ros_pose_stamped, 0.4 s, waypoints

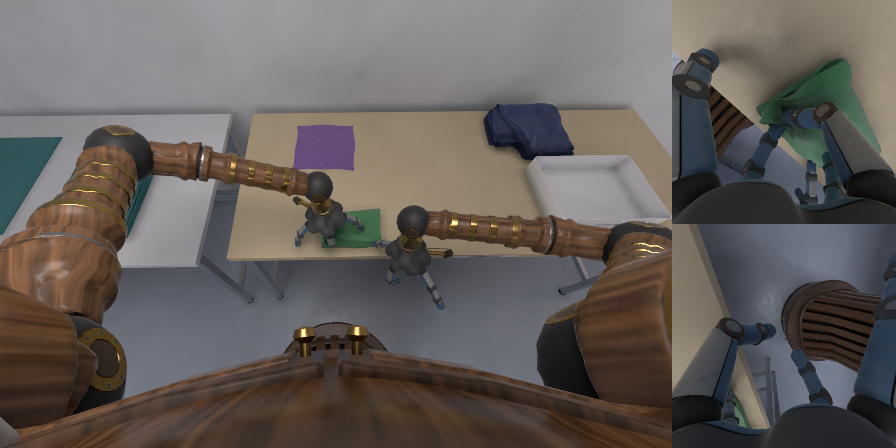R 363 -237 835, -18 -11 -98, -58 82 1, 40, tips 0 -30 179, 146 0 157, 0 29 179, -145 0 158. L 511 6 837, -3 -9 -99, 98 18 -5, 2, tips 0 12 175, 116 0 176, 0 -9 173, -116 0 177. Base. Camera 101 -4 1704, 47 -1 -88, -3 -100 0
right_pose: {position: {x: 0.3630, y: -0.2370, z: 0.8354}, orientation: {x: 0.303, y: -0.947, z: 0.027, w: 0.101}}
right_gripper: {position: 0.0397}
right_thumb: {thumb_x: 0.0000, thumb_y: -0.0300, thumb_z: 0.1792}
right_index: {index_x: 0.1459, index_y: 0.0001, index_z: 0.1575}
right_middle: {middle_x: -0.0002, middle_y: 0.0293, middle_z: 0.1788}
right_ring: {ring_x: -0.1448, ring_y: 0.0000, ring_z: 0.1581}
left_pose: {position: {x: 0.5109, y: 0.0057, z: 0.8371}, orientation: {x: 0.638, y: 0.768, z: -0.047, w: 0.017}}
left_gripper: {position: 0.0019}
left_thumb: {thumb_x: 0.0000, thumb_y: 0.0123, thumb_z: 0.1752}
left_index: {index_x: 0.1164, index_y: -0.0001, index_z: 0.1764}
left_middle: {middle_x: -0.0004, middle_y: -0.0093, middle_z: 0.1734}
left_ring: {ring_x: -0.1160, ring_y: 0.0000, ring_z: 0.1766}
base: {forward: 0.0000, left: 0.0000, turn_left: 0.000}

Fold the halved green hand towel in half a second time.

right_pose: {position: {x: 0.3629, y: -0.2370, z: 0.8351}, orientation: {x: 0.303, y: -0.947, z: 0.027, w: 0.104}}
right_gripper: {position: 0.0399}
right_thumb: {thumb_x: 0.0000, thumb_y: -0.0301, thumb_z: 0.1792}
right_index: {index_x: 0.1454, index_y: 0.0002, index_z: 0.1575}
right_ring: {ring_x: -0.1432, ring_y: 0.0000, ring_z: 0.1597}
left_pose: {position: {x: 0.5053, y: 0.0043, z: 0.8345}, orientation: {x: 0.638, y: 0.768, z: -0.047, w: 0.017}}
left_gripper: {position: 0.0000}
left_thumb: {thumb_x: 0.0000, thumb_y: -0.0061, thumb_z: 0.1630}
left_index: {index_x: 0.1200, index_y: -0.0001, index_z: 0.1744}
left_middle: {middle_x: -0.0004, middle_y: 0.0151, middle_z: 0.1552}
left_ring: {ring_x: -0.1203, ring_y: 0.0000, ring_z: 0.1747}
base: {forward: 0.0001, left: 0.0000, turn_left: 0.000}
